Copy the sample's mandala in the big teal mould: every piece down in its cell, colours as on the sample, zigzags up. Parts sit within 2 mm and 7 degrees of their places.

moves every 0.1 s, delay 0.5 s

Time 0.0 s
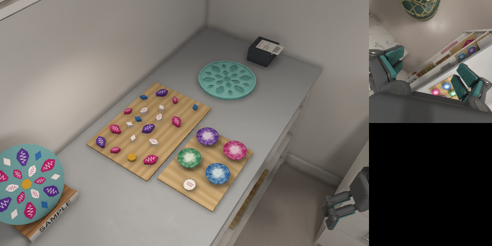C546 R604665346500600501400500498112e723630350

hold
R500498500
R500493500e500493500
R500486500e500486500
R500480499e500480500
R500476500e500478499
R500474500e499477499
R500477500e499479500
R500479500e500479500
R500480500e500479500
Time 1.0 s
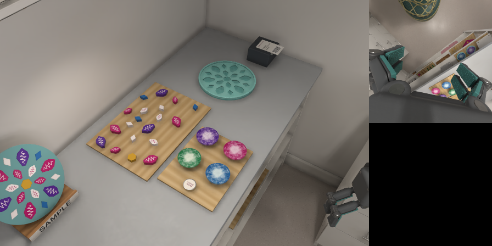C546 R604661346500600501400500498112e723627350

R500478499e500479500
R500478499e500479500
R500480500e500479500
R500480500e500479500
R500480500e500479500
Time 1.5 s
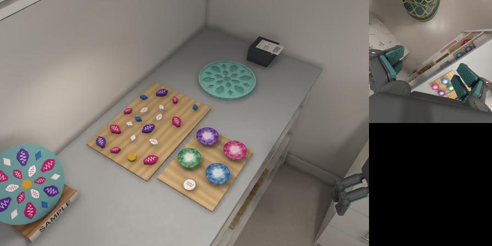C546 R604648346500600501400500498112e723616350

R500479500e500479500
R500480500e500480500
R500484500e500481501
R500490500e500486502
hold
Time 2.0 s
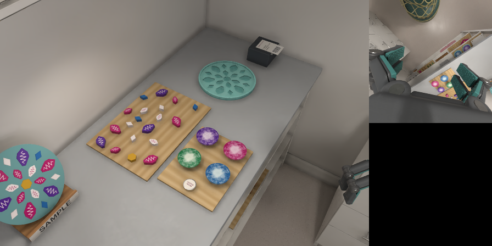C546 R604637346500600501400500498112e723604350

hold
hold
hold
hold
B501500501
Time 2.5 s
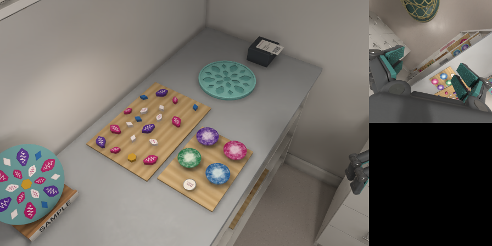C546 R604629346500600501400500498112e723594350

B506500506
R499500500 B515500515
B523500524
B531501532
B539501541
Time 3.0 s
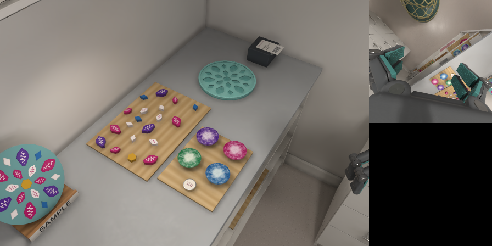C546 R604629346500600501400500498112e723594350

R499500500 B547502547
B554503554
R498501501 B559503559
B563503562
B567504566
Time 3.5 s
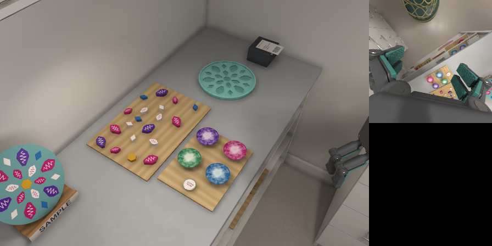C546 R594629350499600501401499489112e714594363

B570505570
B571505571
B571505569
B570504569
B568504567
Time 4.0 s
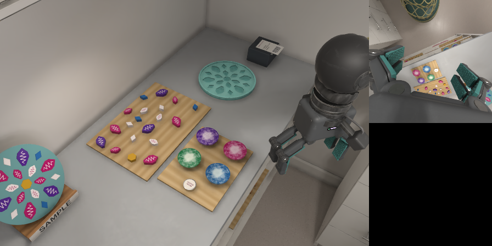C546 R567629360499600501405499468112e683594396

B564504564
B561504561
B555503554
B549503548
B541502541
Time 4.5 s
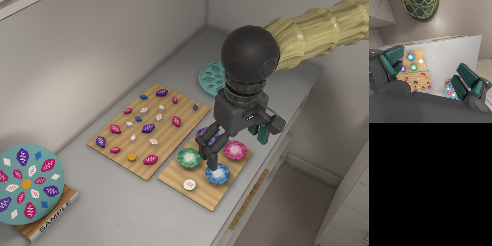C546 R531629364499600500417500445112e634594429

B535502533
B526501525
B517501516
R503499500 B509501509
hold
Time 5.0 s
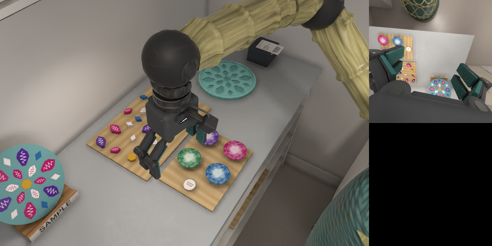C546 R503629360499600500430500428112e588594445

R501499500
hold
hold
hold
hold
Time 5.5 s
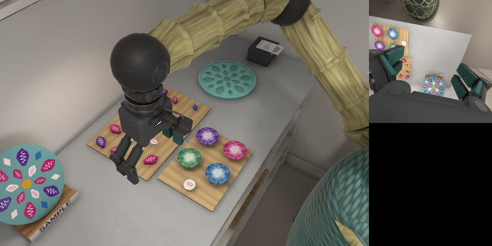C546 R494629358499600500435500424112e569594450

R499504504500500500460 B500500500
R496510509500499500460
R493518517500498500460
R491524524500498500460
R489531531500498500469
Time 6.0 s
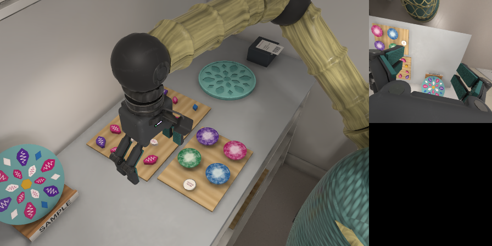C546 R494629358499600500435500424112e569594450

R487536535500498500500
R485539538500498500500
R486539537500498500500
R486539537500498500500
R486539537500498500500
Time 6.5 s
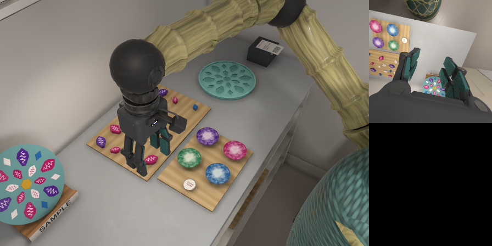C546 R491637366499600500437500422055e569599455

R486539538500498500500
R486539538500498500500
R486538537500498500500
R485539537501498500500
R485539538501498500500
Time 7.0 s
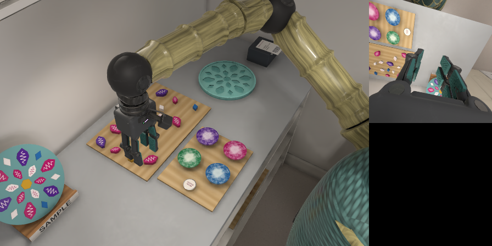C546 R482661389500600500440499420043e569615471

R486539537500498500500
R486539538500498501500
R486539538501498501500
R485539537501498500500
R485538536500498500500
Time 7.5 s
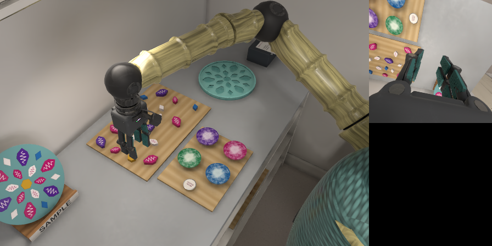C546 R473682409500600500444500417043e569629481

R487536534500498500500
R488532532500498501500
R490527526500498501500
R492521520501498501500
R494514513
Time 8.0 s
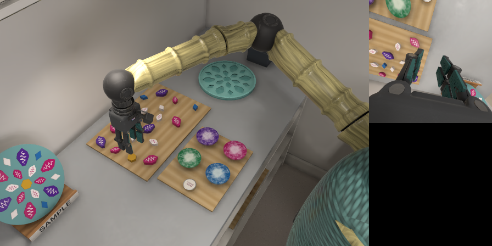C546 R466701427501600500447500415043e570640487

R497508508
R498504504500500500500
hold
hold
hold
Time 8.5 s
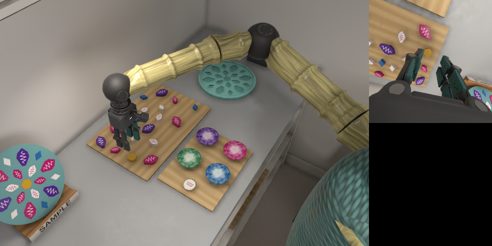C546 R460717443500600500450500414043e570651490

hold
R500505500500515500500
R501511500501530500500
R501521500501535500500
R501528501500535500500
R501529501500535500500
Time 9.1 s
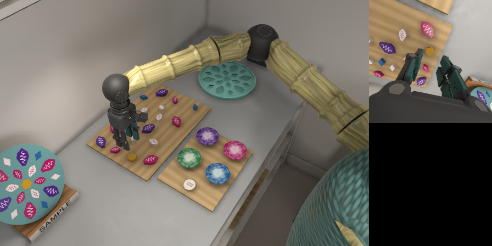C546 R459718444500600500450500414043e570652490

R501525501500536500500
R501517499500536500500
R500511499501533500500
R500505500501521500500
R500501500500507500500
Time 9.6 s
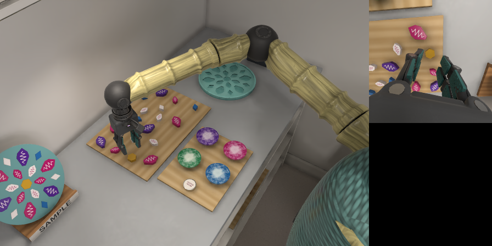C546 R459726444500600500416500446043e569653490

hold
hold
R500506500500499500500
R501511500
R501513501500499500500
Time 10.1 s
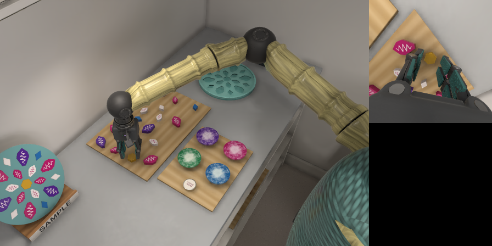C546 R459735444500600501400500502043e568654490

R500510500
R500507499
R500505499
hold
hold
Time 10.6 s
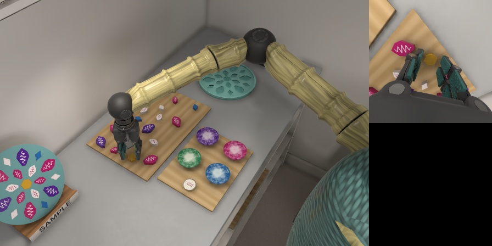C546 R460738444500600500400500501043e568656490

R500500500500500500460
R500500500500500500460
R500500500500500500460
hold
R500499500500500500461
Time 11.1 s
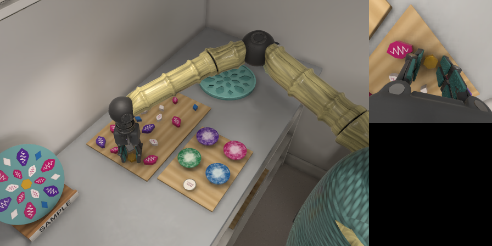C546 R460741444500600500400500501043e568657490

hold
hold
R500496499
R500492499
R500486500
R500484500
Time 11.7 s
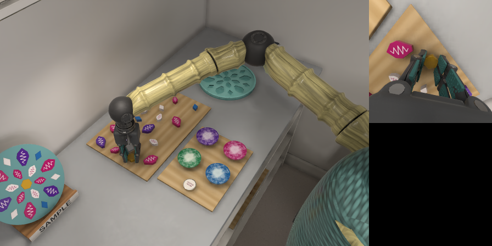C546 R460741444500600500400500501029e568657490

R500488500
hold
hold
hold
R501494501
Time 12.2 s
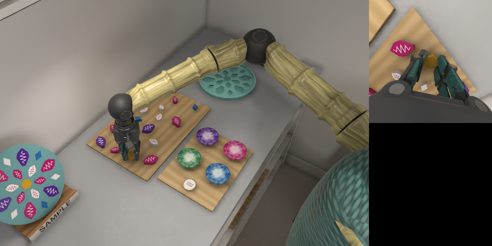C546 R460737444500600500400500501029e568655490

R503488503
R509482510500499500500
R517481519e521494514
R525483530
R532487537
R534491540500499500500
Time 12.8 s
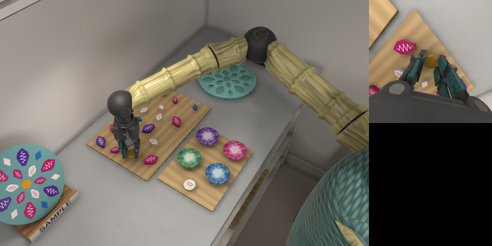C546 R460733445500600500400500501029e569653490

R535495541
R535499542500499499500
R535500542500499499500
R536500541500499499500
R536499542
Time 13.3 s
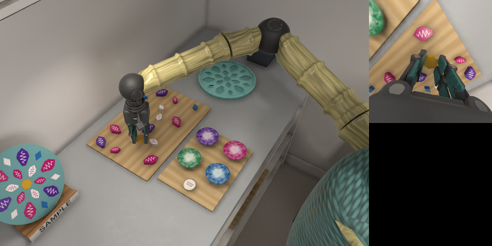C546 R470725457500600500400500500029e582650499

R535499541500499500500e541505514
R535500542e541507513
R535500541500499499500e540507511
R535499541500499499500e537503508
R535500541e539504507
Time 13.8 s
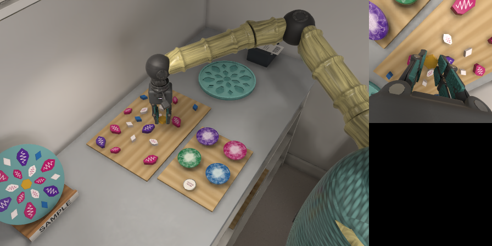C546 R489724480500600500400500498029e604649510

R535500541500499500500
R535500541
R535499541501499500500
R535499541
R535499541500499499500
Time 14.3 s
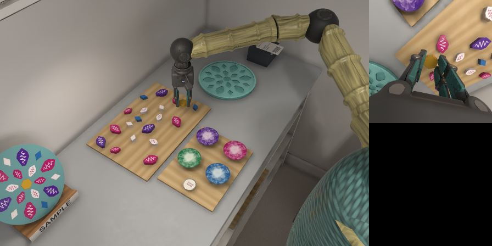C546 R509724505500600500400500496029e630652517

R534499541500499499500
R534500541e529508500
R535502541501499500500
R535506541
R531510537500499500500
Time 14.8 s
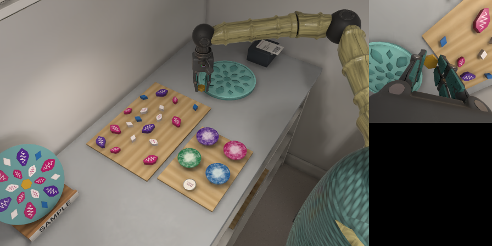C546 R526724526499600500400499495029e646654519

R526514531
R519518522501499500500
R511520512
R505517505
R501512501
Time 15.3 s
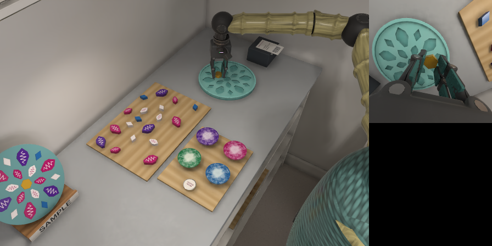C546 R545725549500600500400500493029e661658519

R500505500
hold
hold
hold
hold
